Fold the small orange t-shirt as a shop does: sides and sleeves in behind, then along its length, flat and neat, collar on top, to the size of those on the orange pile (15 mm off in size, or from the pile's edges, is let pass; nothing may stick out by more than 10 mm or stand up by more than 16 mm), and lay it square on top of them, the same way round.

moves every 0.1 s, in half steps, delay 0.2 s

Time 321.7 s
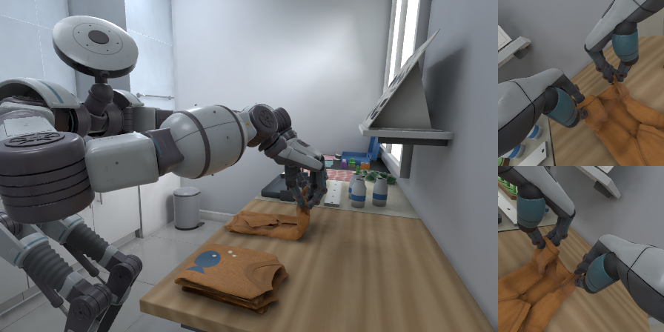C511 R537562439514599503599486504000t522546653i531565655m506563653e422526355 L545561468510599490420514558000t524450652i533430655m506432654e474515597

R464470509497500491500 L465468508497500491500
R465472508497500491500 L466474511497500491500e487490530
R469474510497500491500 L470476508498500492500
R472478510497500493500 L473478508498500492500
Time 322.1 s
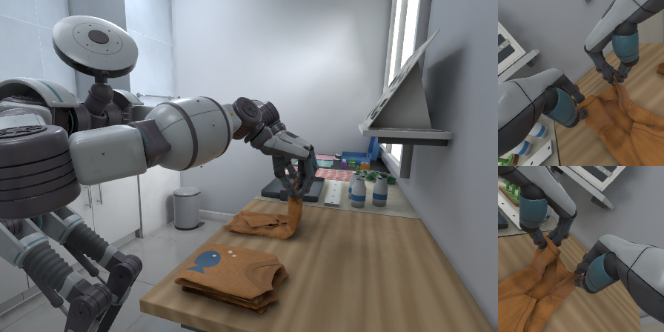C511 R530555441521598501598479505000t522546653i531565655m506563653e418524351 L539554470517598488421521557000t524450652i533430655m506432654e472513602

R477484506497500493500 L477484506
R483488503 L482488505498500496500
R490494500
L497498501
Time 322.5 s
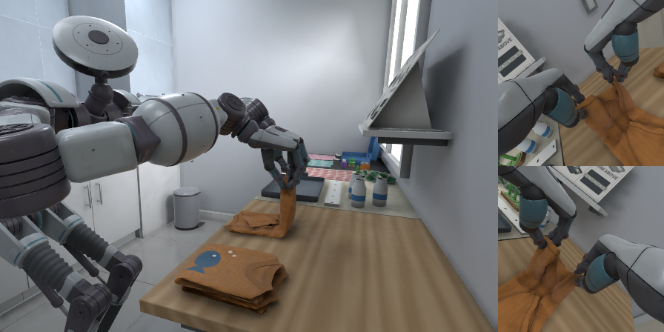C511 R524550442527596499596473505000t522546653i531565656m506563653e415523349 L533550472523596487422526557000t524450651i533430655m506432654e469512606

hold
R502500501
hold
hold
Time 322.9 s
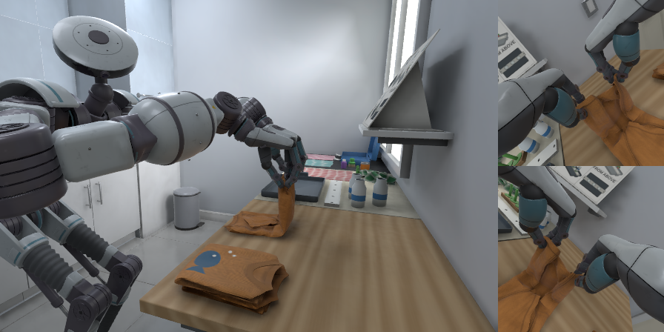C511 R523549442527596499596473505000t522546653i531565656m506563653e415523349 L532549472524596486422528557000t524450651i533430655m506432654e469512607

hold
R497502501 L499502502
R492504502499500497500 L493506503499500497500
R485508504499500494500 L485508504
R478514507497500493500 L477512506499500494500
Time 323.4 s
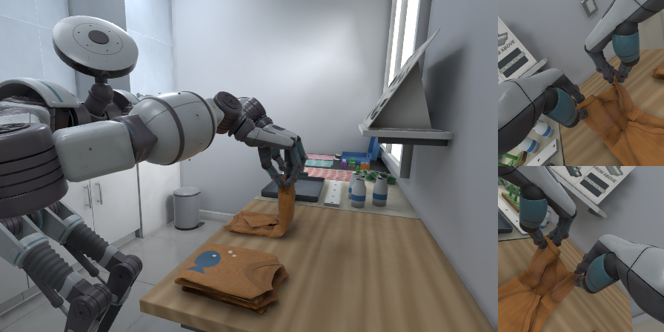C511 R523549443527596499596473505000t522546653i531565656m506563653e415523349 L531549472524596486422528557000t524450651i533430655m506432654e469512607

R473518508497500493500e487508494 L471516507498500492500
R467522509497500493500t504535485e484510491 L469522510498500492500
R464524509498500492500e481512489 L466524511498500492500
R462528510497500491500 L462530510497500491500
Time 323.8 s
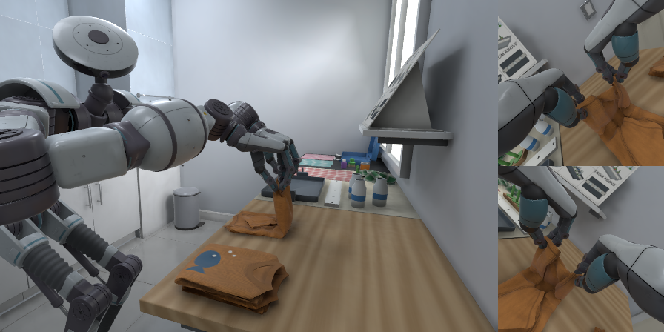C511 R518552444532595497595468506000t522546653i531565656m506563653e413525348 L527552473529595485424532556000t524450651i533430655m506432654e467515610

R459532510497500491500 L460532509497502491500
R459534510497500491500 L460534512497500491500e483526525
R460536512496500492500 L460534512497500491500
R463536511496500492500 L460536512497500491500
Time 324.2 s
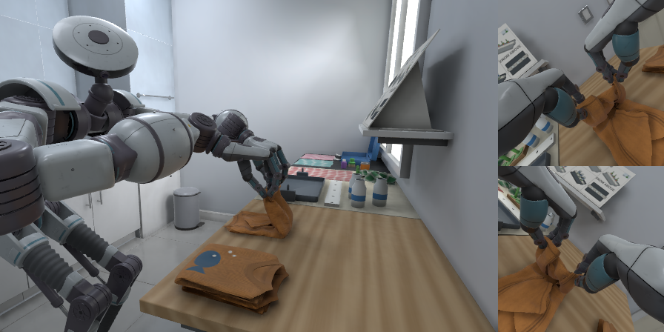C511 R510558446539592496592461506000t522546653i531565656m506563654e409529346 L519558476535592483427538556000t524450651i533430655m506432654e464521615

R463538511497500491500 L463536511498500492500
R464536509497500491500 L467536509498500492500t501472488
R467534509497500493500e486520495 L470534508498500492500
R473530508497500493500e489516498 L473532508498500492500
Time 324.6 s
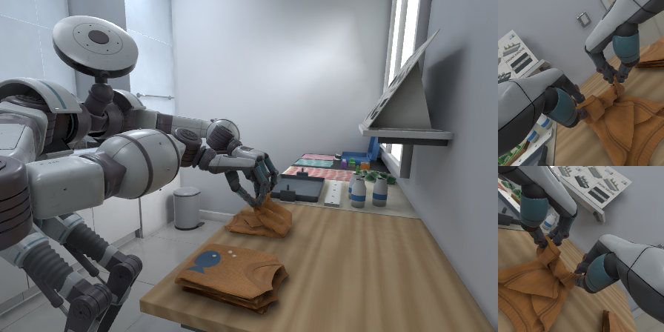C511 R502566449545589494589455507000t522546653i531565656m506563654e405535345 L511565478541589481429545555000t524450651i533430655m506432654e461527619

R478528507497500493500t504535485 L478528507499500494500i496522490m501510495
R482524505498500496500 L482524505498500496500t501472487i496523490
R486518503499500497500 L486516503498500496500
R492510502 L492510502e498502503
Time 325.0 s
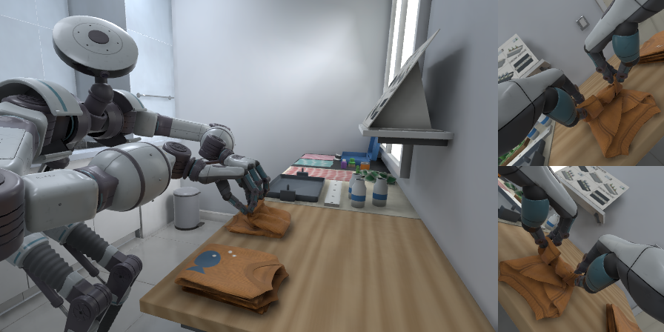C511 R497572450550586492587451508000t522546653i531565656m506563654e402539344 L506571479546586480432549554000t523449652i530429655m506432653e458534621

Le502494501
hold
hold
hold
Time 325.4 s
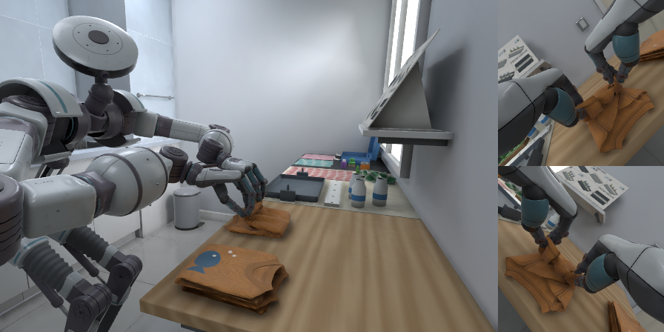C511 R495573450551586492586450508000t522546653i531565656m506563654e401541344 L504573480547586479433550554000t522449651i527429655m507432653e457535622

L499500502
R497504501498500499500 L496502502501500498500
R493506503498500496500 L493506503499500497500
R488510504 L491510503498500496500
R486512503498500496500 L488512504499500494500
R486512503497500493500 L485512504499500494500
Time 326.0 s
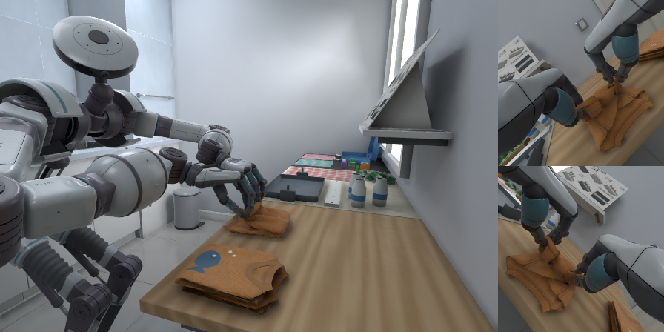C511 R495574451552585491586449508000t522546653i531565656m506563654e401542344 L503574480548585479433551554000t522449651i527429655m507432653e456536623

R485514504497500493500 L484512506499500494500
R485514504499500494500 L485514507499500494500
R487514505499500494500e496506499 L487514505499500494500
R489510502e496504499 L489510502498498496500
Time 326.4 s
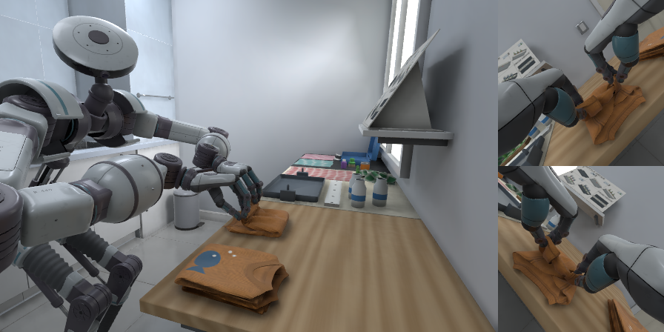C511 R492576451555583490584446509000t522546653i531565656m506563654e400545345 L501576481551583478435554554000t522449651i527429655m507432653e454539624

R492508502498500496500e497506501 L492508502498498496500
L494506501499500497500
hold
hold
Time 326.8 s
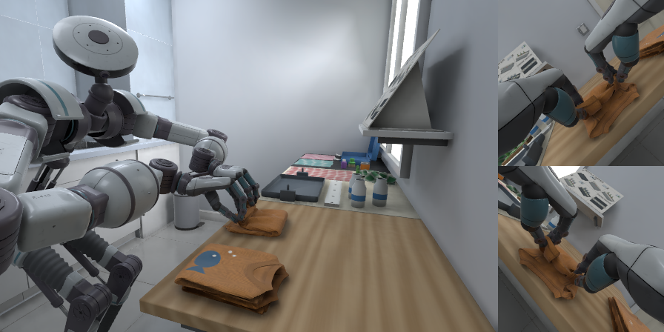C511 R490578452558581490582443509000t522546653i531565656m506563654e399547345 L498578481554581477437557553000t522449651i527429655m507432653e453543625

hold
R506492499501500503500 L507492497501500503500
R512484496501500506500 L515484496501500506500
R519478494502500508500 L521478495503500507500
